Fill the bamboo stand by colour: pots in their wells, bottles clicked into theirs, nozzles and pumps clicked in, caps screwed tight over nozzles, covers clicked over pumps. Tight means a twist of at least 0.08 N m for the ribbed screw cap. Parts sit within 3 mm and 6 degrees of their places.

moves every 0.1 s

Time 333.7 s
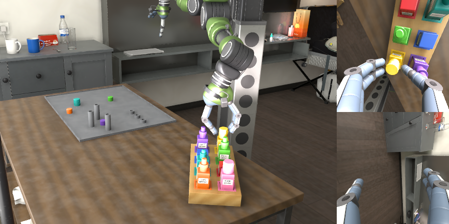C521 R483573794467577554459436566126t500425646i512574647m488574647e539536704 L546614515520598503403520487035t500527645i512475646m488475646e545537600

L501499499499433500500
L501499499499433500500
L501499500499434500500
L501499499499441500500
L501500500499451500500
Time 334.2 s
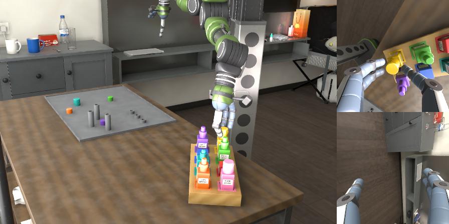C521 R483573794467577554459436566126t500425646i512574647m488574647e539536704 L547614515509598518458520411035t500527645i512475646m488475646e544538604

L501499499499469500500
hold
L500499500500496500500
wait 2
L501500501500500500500
hold
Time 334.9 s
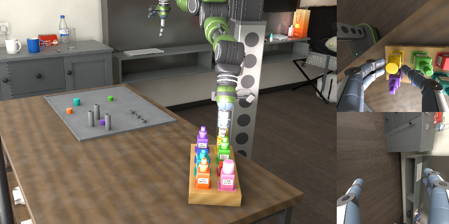C521 R483573794467577554459436566126t500425646i512574647m488574647e539536704 L547614515504598519484520403035t500527645i512475646m488475646e544538605

hold
L500501500t500495500i500504500m500505500
L500503500500502500500
L500503500500514500500t500495500
L499502501500529500500t500496500i500504500m500504500
L499500502500545500500t500499500i500499500m500500501
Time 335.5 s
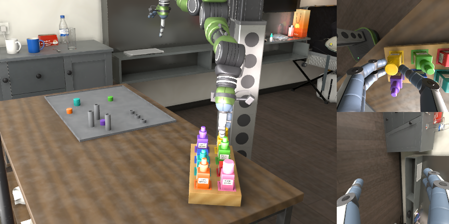C521 R483573794467577554459437566126t500425646i512574647m488574647e539536704 L547615515507598519470520407024t500521645i512479646m488480646e544538605

L498500502500556500500t500489496i500508498m500509497
L499501502500562500500t500476488i500518493m500519492
L499502503500564501500t500468482i500525489m500525488
L499501503500564501500t500472485i500521491m500522490
L500500503500565500500t500474487m500522491
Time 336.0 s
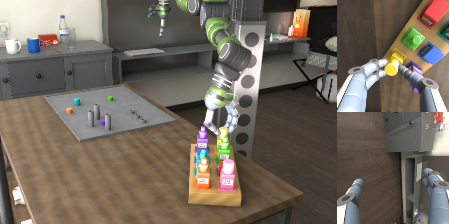C521 R483573794467577554459436566126t500425646i512574647m488574647e539536704 L546615515519598507408520466017t500516643i512482645m488483645e545538601

L501500503500565500500
L501500503501565500500i500522491
L502500503501564500500
L502500503501564500500
L502500502500564500500
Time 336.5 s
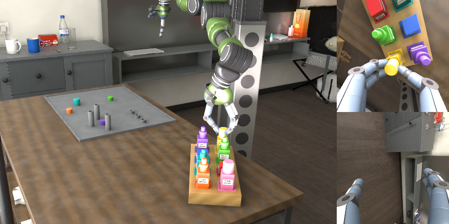C521 R483573794467577554459437566126t500425646i512574647m488574647e539536704 L546615516516598488421520557017t500517643i512482645m488483645e545537596

L502500502500564500500t500475488i500521492
L503500501500564500500
L503500501501564500500
L503500500501564499500
L503500500500564499500
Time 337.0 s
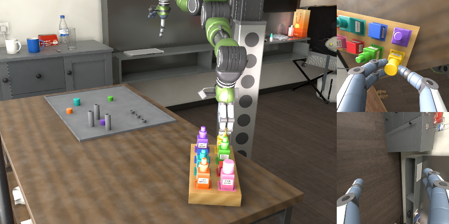C521 R483573794467577554459437566126t500425646i512574647m488574647e539536704 L547615516499598480503520598017t500517643i512482645m488483646e544537594

L502500499500564500500t500476489m500521492
L502500499500565500500
L502500499500565499500
L502500498500565499500t500477489i500519492m500519492
L501500498500564499500t500478490i500518493
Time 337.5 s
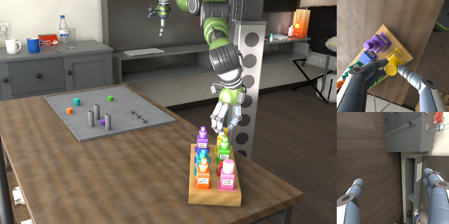C521 R483573794467577554459436566126t500425646i512574647m488574647e539536704 L548615516483598489583520552017t500517643i512482645m488483646e544537596

L500500498500564500500t500479491m500518493
L500500498500564500500
L500500498500565500500i500517493m500517493
L499500498499565500500t500480491
L499500499499563500500
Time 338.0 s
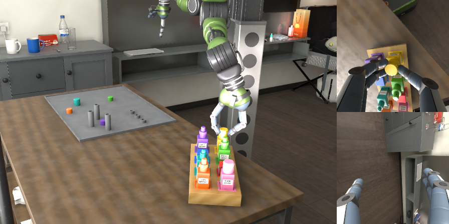C521 R483573794467577554459436566126t500425646i512574647m488574647e539536704 L548615515482598509589520459017t500517644i512482645m488483646e544538601

L499500499499556500500i500516494
L499500499499547500500
L500500500500530500500
hold
hold
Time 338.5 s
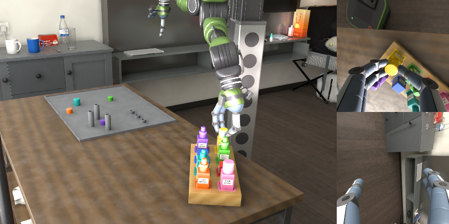C521 R483573794467577554459437566126t500425646i512574647m488574647e539536704 L547616514491598517549520415017t500517644i512482645m488483646e544538604

hold
hold
L500499501t500490496i500509497m500509497
L500499501500498500500t500499500i500501500m500501500
L501498501499487499500t500501500i500499500m500499500
L501498502498474499500t500502500i500497500m500497500
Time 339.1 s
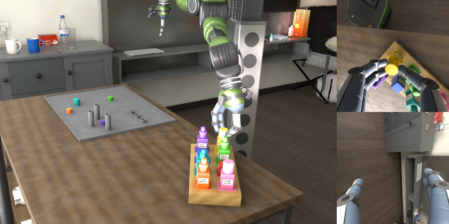C521 R483573794467577554459436566126t500425646i512574647m488574647e539536704 L547615515490598516555519419022t500520644i512481646m488481646e544538604

L501498503497459498500t500503500i500496500m500496500
L500498503497449497500t500503500i500496500
L501498502497443495500i500498500
L501498501498441494500
L500498501499441494500t500501500i500499500m500498500
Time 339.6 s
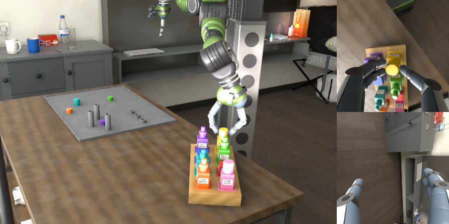C521 R483573794467577554459437566126t500425646i512574647m488574647e539536704 L548615516488599502598512482028t500523644i512477646m488478646e543538602

L500498501500441494500t500502500i500498500m500497500
L499498501501441494500t500503501i500498501
L500498500502442495500
L500498500502448496500t500502501
L500498501503457497500m500499500
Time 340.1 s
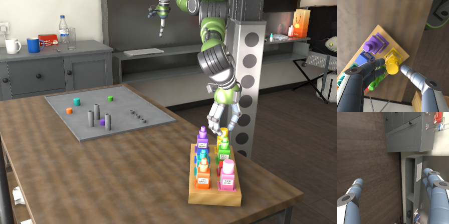C521 R483573794467577554459436566126t500425646i512574647m488574647e539536704 L547614516497600497578504563034t500526645i512475647m488475646e542536590

L500498501502473498500
hold
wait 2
L501500501500500500500
hold
hold
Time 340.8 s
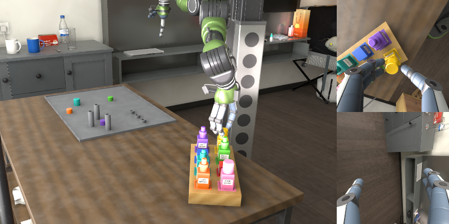C521 R483573794467577554459436566126t500425646i512574647m488574647e539536704 L547614516499600498566502575035t500526645i512475647m488474646e542535586

hold
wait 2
L501501500t500495500i500505500m500504500
L501502500
Lt500495500i500505500m500504500
Lt500495500i500505500m500504500
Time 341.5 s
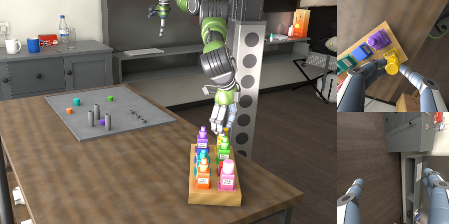C521 R483573794467577554459436566126t500425646i512574647m488574647e539536704 L547615515499600498566502575025t500521646i512480647m488478646e542535586

Lt500495500i500505500m500504500
L500499500500502500500t500500499i500502500m500504500
L500500500500514500500t500501499i500500499m500504500
L501501500500529500500m500505500
L501502500500545500500m500501500
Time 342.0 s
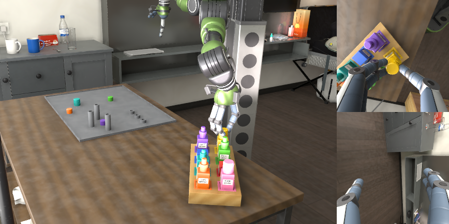C521 R483573794467577554459436566126t500425646i512574647m488574647e539536704 L548615515498600498580502560022t500521645i512481646m488483647e542535587

L501502500500556500500t500494499i500506499m500503499
L501501501500562500500t500488496i500511497m500508497
L501500500500563500500t500482493i500515495m500512495
L500500501499556499500i500516494
L501500500499547499500t500485494
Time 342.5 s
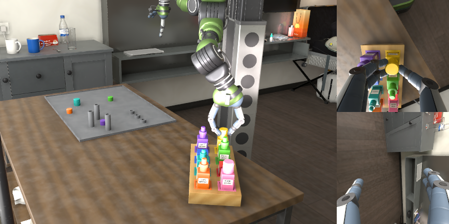C521 R483573794467577554459436566126t500425646i512574647m488574647e539536704 L547616515498600501597502476017t500518644i512482646m488486645e542537600

L501499501499530499500
hold
L501500501i500517494m500508497
L501501501
hold
Lt500489496i500513496m500504499
L501500501t500496499i500505499m500502500
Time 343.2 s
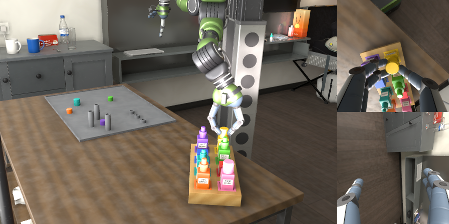C521 R483573794467577554459437566126t500425646i512574647m488574647e539536704 L547615515499600501591501458017t500518644i512481647m488488645e543538605

L501499501t500501500i500499500m500499500
L501499501500500501500t500502500i500498500m500498500
L500499501t500503500i500497500m500496500
L500499500500495500500t500504500i500496500m500495500
L500499501500488500500t500509501i500493500m500486501
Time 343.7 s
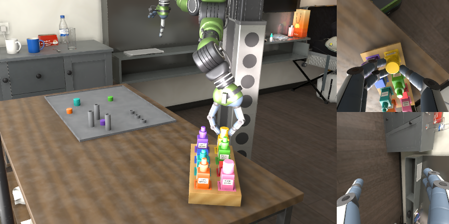C521 R483573794467577554459436566126t500425646i512574647m488574647e539536704 L548615515498600501591502459024t500522644i512477647m488484645e543538605

L500499500500481500500
L499500501500477500500m500491501
L499499501500478500500
L499500501500481500500
L500503501500488500500
